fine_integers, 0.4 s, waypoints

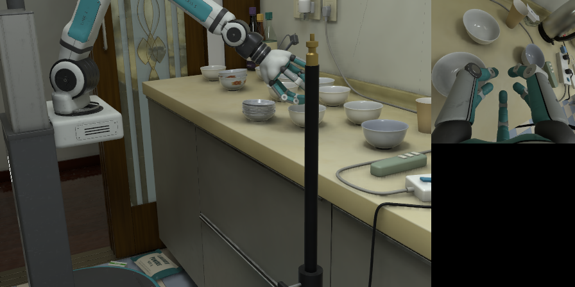R 607 -411 382, 61 -46 -65, -73 -64 -24, 41, tips 0 -28 146, 27 -9 147, 17 23 147, -17 23 146, -27 -9 146. Base. Camera -220 -1626 695, 39 87 -30, 91 -42 -5
60705,-41114,38217,24198,-12700,12491,4055,0,-2794,14637,2685,-854,14684,1676,2298,14684,-1668,2303,14649,-2715,-888,14622,0,0,0

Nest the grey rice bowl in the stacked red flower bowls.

65137,-56345,38706,23282,-13880,11837,4014,0,-2813,14643,2676,-840,14688,1687,2304,14692,-1664,2290,14653,-2710,-897,14628,0,0,0
